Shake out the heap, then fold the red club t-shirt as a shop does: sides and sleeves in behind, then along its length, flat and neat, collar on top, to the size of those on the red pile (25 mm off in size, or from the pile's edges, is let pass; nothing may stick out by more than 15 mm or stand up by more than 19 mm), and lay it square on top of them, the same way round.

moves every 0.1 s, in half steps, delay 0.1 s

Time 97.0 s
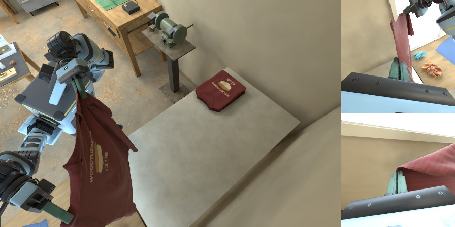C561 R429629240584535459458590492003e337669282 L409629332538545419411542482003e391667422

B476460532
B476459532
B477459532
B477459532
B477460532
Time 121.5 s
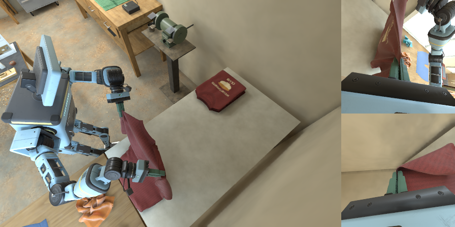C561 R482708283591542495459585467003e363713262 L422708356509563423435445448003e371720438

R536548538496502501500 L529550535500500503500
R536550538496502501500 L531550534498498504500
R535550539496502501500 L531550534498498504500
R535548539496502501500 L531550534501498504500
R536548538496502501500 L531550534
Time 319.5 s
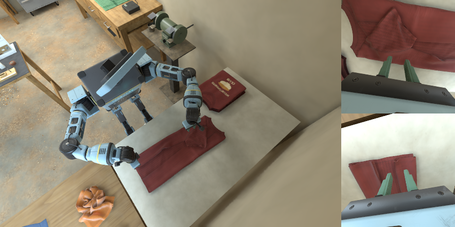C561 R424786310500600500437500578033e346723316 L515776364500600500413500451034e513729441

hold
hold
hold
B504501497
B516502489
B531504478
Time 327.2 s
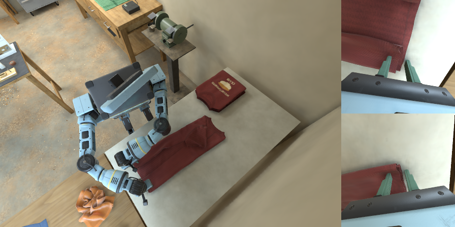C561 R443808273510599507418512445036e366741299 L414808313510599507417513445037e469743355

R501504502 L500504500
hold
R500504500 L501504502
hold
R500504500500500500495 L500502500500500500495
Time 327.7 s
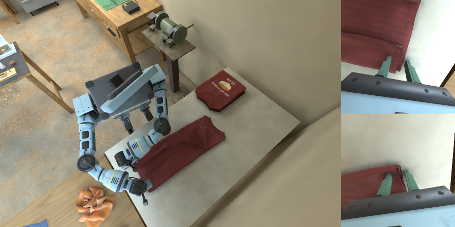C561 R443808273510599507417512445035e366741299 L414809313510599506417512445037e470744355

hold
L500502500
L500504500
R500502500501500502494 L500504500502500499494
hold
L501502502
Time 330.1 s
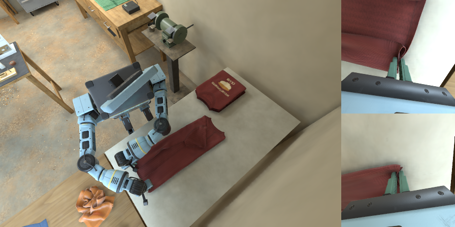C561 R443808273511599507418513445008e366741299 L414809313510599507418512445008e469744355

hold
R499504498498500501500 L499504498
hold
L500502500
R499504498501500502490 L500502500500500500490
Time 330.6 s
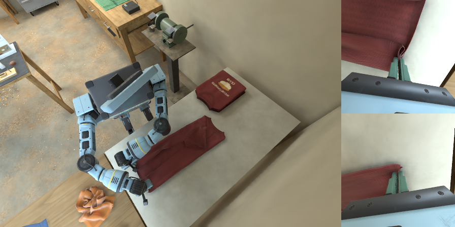C561 R443808273510599506417512445005e366741299 L414808313511599507418513445005e469744355

hold
hold
hold
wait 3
R501496502498500501500 L502492503500502503500
R505484504497500500500 L508480507
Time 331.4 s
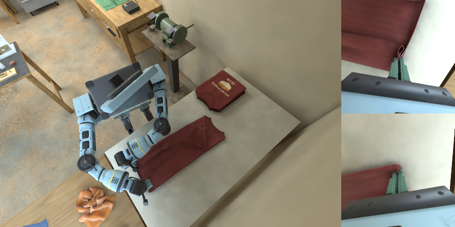C561 R443807274510599506417512445003e366741299 L414807313510599506417512445004e470743355

R510472507494502499500 L514468509498500504500
R516462511494502499500 L518460511496500505500
R520456513494500499500 L522456516498500507500
R523458518493500498500 L526456518496500508500
R526462518493500498500 L527460520495500506500
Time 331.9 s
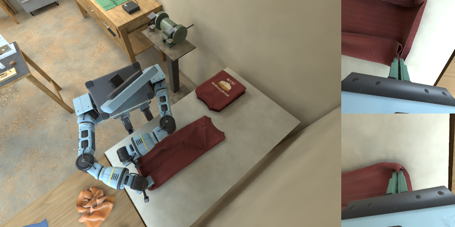C561 R448796277512599500417510445003e367735299 L420796317504600503417505445003e481738357

R529462518495500496500 L528464521495500506500
R531464521495500496500 L530466520498500507500e548480517
R532466523493502498500 L533466520498500507500
R532468523493502498500 L532466523495500506500
R534468522495500496500 L534468525495500506500
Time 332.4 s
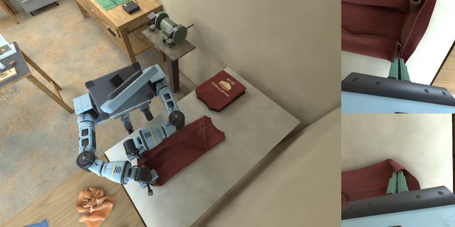C561 R457787283514599495417509445003e372730300 L429786323498600498417498445003e495734362

R535466523495500496500 L532468523496500508500
R534468522493500498500 L532468523496500508500
R534468522493500498500 L534468522498500507500
R534468522495502496500 L534468522496500505500
R532468523495500496500 L532468523496500505500
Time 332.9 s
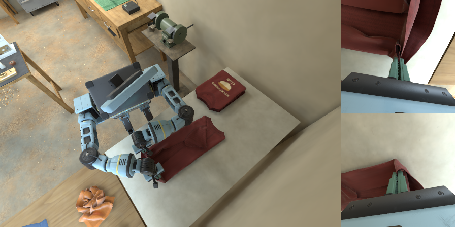C561 R466778289517598489417509445003e379725303 L438777329492600495417490445003e508731369

R532466523495500496500 L532468523496500505500
R534466522495500496500 L532468523496500505500e541488534
R534468522495500496500 L532466523495500506500e541486537
R533468520495500496500 L532468523498500507500e538488537
R532466523495500496500 L534468522498500507500
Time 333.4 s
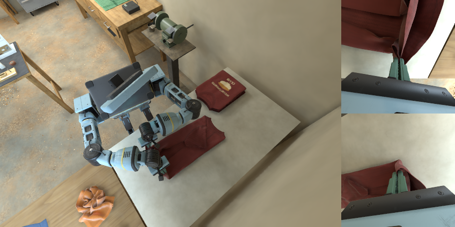C561 R475770295520597485417509445003e386720307 L446769334487599491418484445003e519728378

R532468523495502496500 L534468522496500505500
R534466522495502496500e531472524 L534468525496500505500
R535468523495500496500e529474525 L534470525496500505500
R535468523495500496500e529480525 L532468523496502505500
R535470523495500496500e529486525 L532468523496502505500
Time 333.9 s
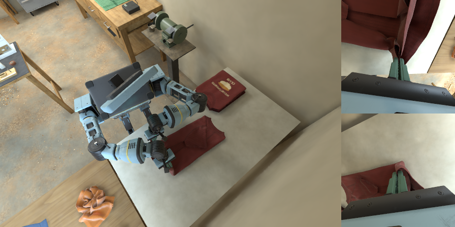C561 R484761301523595481417509445003e394714314 L456760341482598488418478446003e528726389

R533468520495500496500 L531470521498500507500
R526476518496500498500 L526476518496500505500
R521482514496500498500 L520484513498500504500
R510490507 L510490507
hold
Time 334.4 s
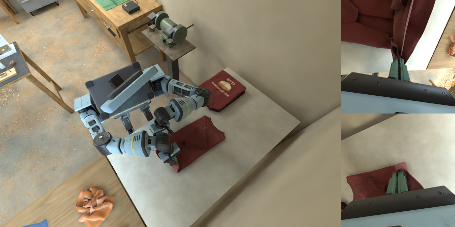C561 R490755305525594477417508445003e399712319 L462755345478597486419474447003e533726397

hold
hold
hold
hold
hold
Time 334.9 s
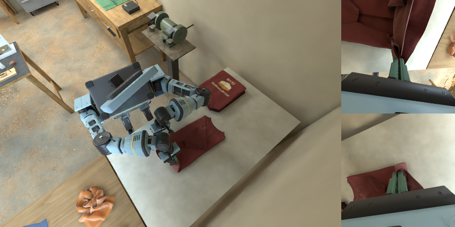C561 R490755305525594477417509445003e399712319 L462755345478597486419474447003e532726397

hold
hold
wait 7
B499503500
B499508500
B498513500
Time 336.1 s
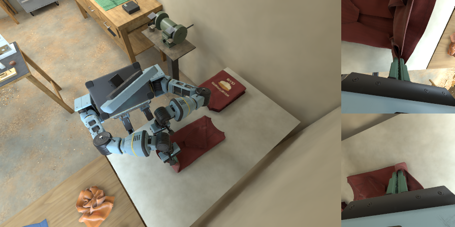C561 R491755306525594477417509445003e400712320 L463755346478597486419474447003e534726398

B498518500
B497523500
B497527500
B497529500
B496532500
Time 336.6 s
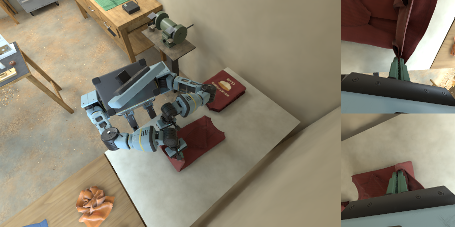C561 R502755313525594477417509445003e411712327 L474755353478597486419474447003e544726405

B496534500
B496536500
B496537500
B496537500
B496536500
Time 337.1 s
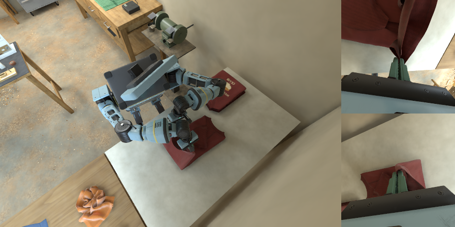C561 R519755324525594477417508445003e427712338 L490755364478597486419474447003e561726416

B496534500
B496533500
B496530501
B497527501
B497523500
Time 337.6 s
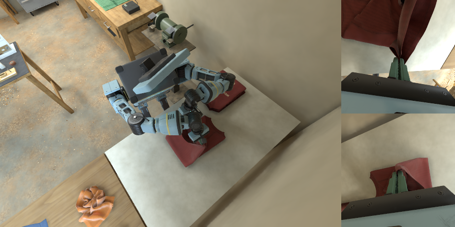C561 R533755335525594477417508445003e442712348 L505755374478597486420474447003e575726426

B498519499
B498515500
B499510500
B499505500
hold
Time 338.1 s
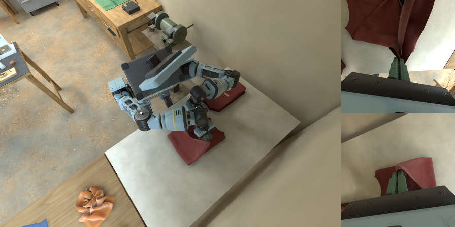C561 R539755338525594477417508445003e448712352 L511755378478597486419474447003e581726430

hold
hold
hold
hold
hold
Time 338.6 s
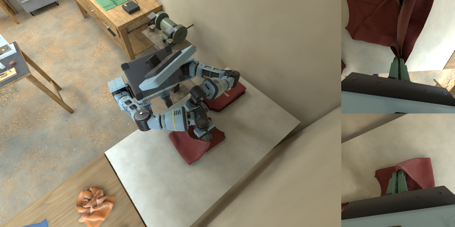C561 R539755338525594477417509445003e448712352 L511755378478597486419474447003e581726430

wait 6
R499500498
R498500497 L499500498 B500500501
R495500496500502500500 L496500498500502500500 B500500503
R494500495 L494500495 B500500505
R490500493500502500500 L494500495500502500500 B500500506
R487500490500502500500 L492500493500502500500 B500500507
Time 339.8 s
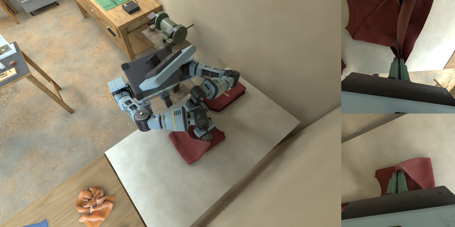C561 R539755338525594477417509445003e448711350 L511755378478597486419474447003e581726430

R486500488500504500500 L491500492500504500500 B500500508
R483500488500504500500 L490500490498504501500 B500500510
R481500484500504500500 L487500490498504501500 B500500511
R480500483500506500500 L486498488500506500500 B499500512
R476500481500506500500 L485500486500506500500 B499500513
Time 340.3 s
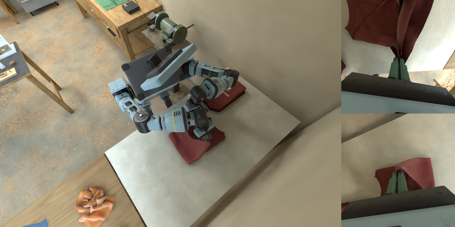C561 R539755338525594477417509445003e447711347 L511755378478597486419474447003e580726432

R474500482500506500500 L482500486500506500500 B500500515
R474500479500506500500 L482500486500506500500 B500500516
R473500478500506503500 L482500483500506500500 B500500517
R469500476498508501500 L481500482498508501500 B500500518
R466500475500508500500 L478498481498508501500 B499500519
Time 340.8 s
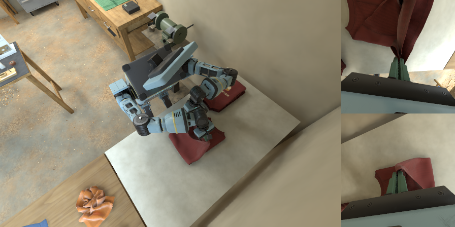C561 R539755338525594477417508445003e448710343 L511755377478597486419474447003e577725434

R465500474500508500500 L477500482500508500500 B499500520
R465500474500508500500 L476500481500508500500 B500500521
R464500472500508500500 L477500480500508500500 B500500522
R463500471501508502500 L478500477500508500500 B500500522
R463500471501510502500 L474500479498510501500 B499500522
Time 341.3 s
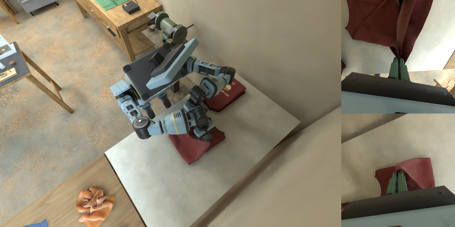C561 R539755338525594477417508444003e448710338 L511755378478597486419474447003e574725438

R461500469500510500500 L473500480498510501500 B499500523
R460500470500510500500 L473500478500510500500 B499500524
R460500470500510500500 L475500476500508500500e480490473 B500500524
R459500469500510500500 L473500478500510500500 B500500524
R459500466500510500500 L473498478498510501500 B500500525
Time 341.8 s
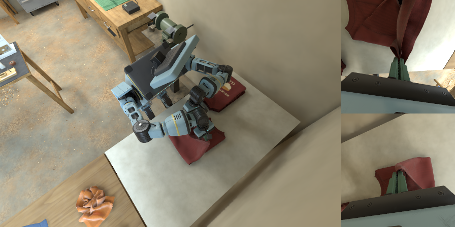C561 R539755338525594477417509445003e449710333 L511755378478597486419474447003e570724442

R457500467500510500500 L472500476498510501500 B499500525
R459500469500510500500e460492483 L472500476500510500500 B499500524
R460500470500508500500 L473500478500510500500 B500500524
R459500469500508500500 L473498478500510500500 B500500525
R460500467498510501500 L475500476500510500500 B500500524
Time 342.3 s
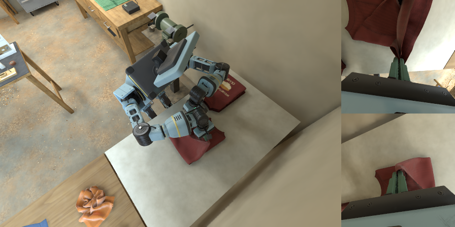C561 R539755338525594478417509444003e450709328 L511755378478597486419474447003e566724446

R460500470500510503500 L473500478500508500500 B499500523
R461500472501510502500 L473500478498508501500 B499500523
R463500471500510500500 L474500479498508501500 B499500523
R463500471500508500500 L476500478500510500500 B500500523
R464502472500508500500 L477500480500510500500 B500500522
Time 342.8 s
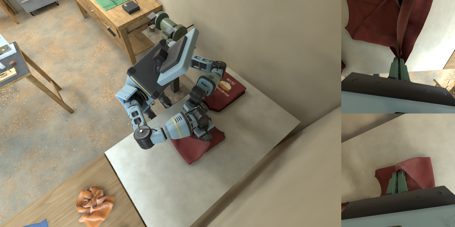C561 R539755338525594477417508445003e452710324 L511755378478597486419474447003e561723449

R465502474500508500500 L477500480500508500500 B500500521
R466500475500508500500 L478500481500508500500 B500500520
R469498476500508500500 L480500483500508500500 B499500519
R471500475500508500500 L480500483498506501500 B499500518
R470500477500506500500 L481498484498506501500 B500500517
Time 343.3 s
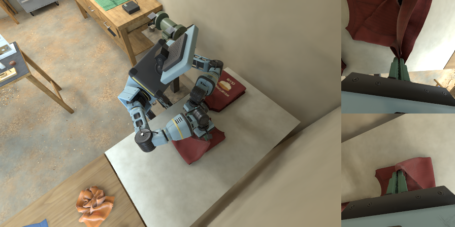C561 R539755338525594477417509445003e453712321 L511755378478597486419474447003e557723452

R474500479500506500500 L482500486500506500500e484492482 B500500516
R477500480500506500500 L485500486500506500500e486490485 B500500515
R477500482498506501500 L485500486500506500500 B500500514
R478500484498506501500 L486500488498506501500 B500500513
R482502486 L487500490 B499500511
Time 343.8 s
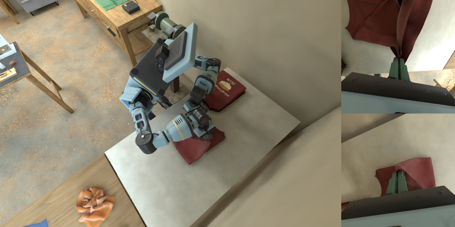C561 R539755338525594477417508445003e455712319 L511755378478597486419474447003e553722454

R485500486500504500500 L490498490500504500500 B499500510
R486498488 L490498490 B500500508
R487500490500502500500 L491500492500502500500 B500500507
R491502492501502502500 L494502495500502500500 B500500506
R494500495 L496500498 B500500505
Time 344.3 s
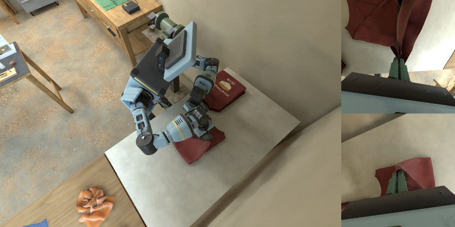C561 R539755338525594477417508444003e455713318 L511755378478597486420474446003e551722454

R495500496500502500500 B500500503
L499500498
hold
L499500498
hold
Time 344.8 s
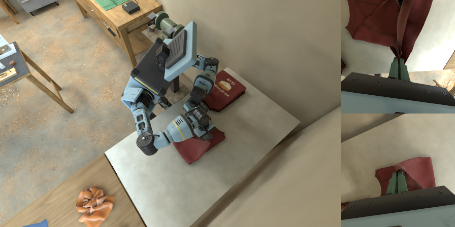C561 R539755338525594477417508445003e455713318 L511755378478597486420474446003e551722455

hold
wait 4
R506504505500500503500 L506504505
R514508509496500505500 L516508511498500501500
R524514515496500508500 L526514518
R532516519494500509500 L532520523498500504500
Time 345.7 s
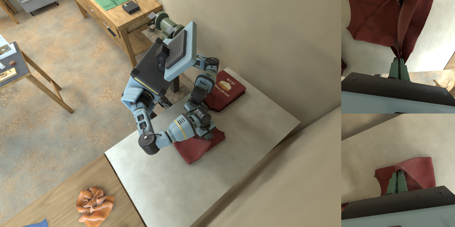C561 R542757340521595476417505445003e460713320 L514756380478596485420474446003e553723457

R533520520493500510500 L535524523
R533524520493500510500 L534524522498502504500
R532526519494500512500 L530526520
R530528517496502511500 L529528518497500502500
R528530517494500509500 L529532518
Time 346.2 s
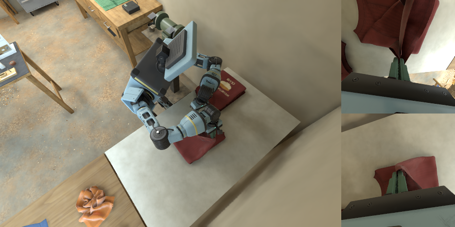C561 R551764346511595471417493445003e475713327 L523764386475596484420470447003e560730466

R524532515494500509500 L528534517500500503500
R522534513494500509500 L524536515498500504500
R524538512496500508500 L522536513
R524536512496500508500 L522536513498500501500e512516526
R522538513496500511500 L521538512498500501500
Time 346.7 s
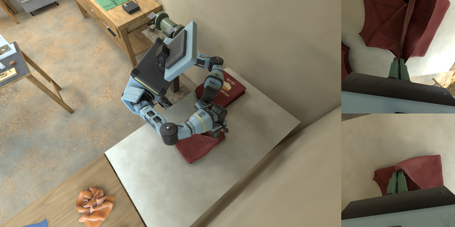C561 R557773349503594467418484446003e485717334 L529773390473595482421468448003e564737473

R521538514496500511500 L521538512498500504500
R521538512496500508500 L521538512
R521536512496500508500 L522538513
R521538512497500510500 L522536513498500501500
R521538512497502510500 L522538513497500502500
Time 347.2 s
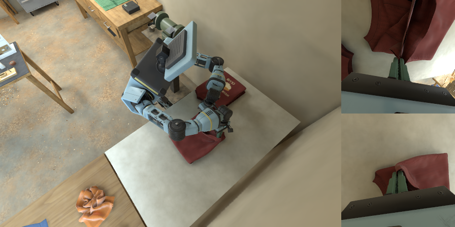C561 R563784353494593464420474446003e495723342 L535784393471594481422466448003e566744478

R521538512496502508500 L521538512
R522536513496500508500 L520540513500500503500
R521538512497500510500 L521538512
R520538510497500510500 L521538512498500501500
R520538510496500508500 L520538510497500502500
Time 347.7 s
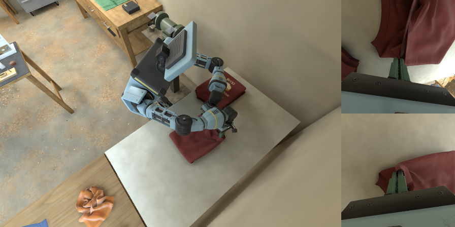C561 R569795356485591462422466448003e504731353 L541794396470593480422464449003e567750484

R517530510498500507500 L514532509
R512522506 L510522507
R504512502498500501500 L505510504
hold
L500500500
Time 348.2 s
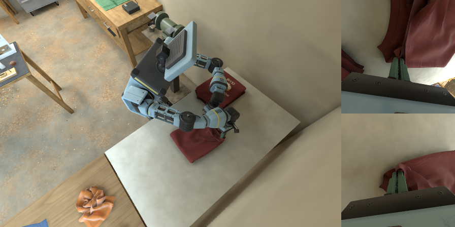C561 R571800357482590461423462449003e507735359 L544800398469593479423463449003e567754486

hold
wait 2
R503500500
hold
R503500500501500502500
hold
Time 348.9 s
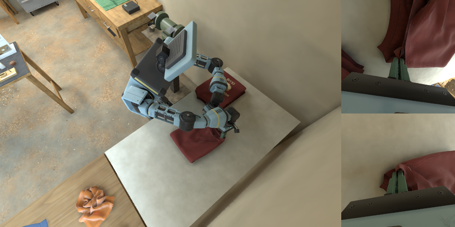C561 R572800357482590461423462449003e508735359 L544800398469593479423463449003e567754486

R500500500
hold
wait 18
R501506502498502501500 L503506500
R502510503498502504500 L503512500
R504512502499500506500 L504516502e500502503
